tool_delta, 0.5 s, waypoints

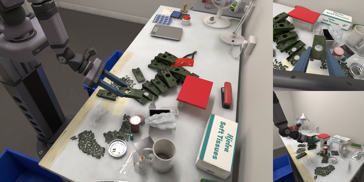R -57 610 582, 81 56 -15, -18 -1 -98, 44. Camera 1503, 0 73 69, 100 0 0

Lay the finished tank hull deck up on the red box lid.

R602490549504500497497
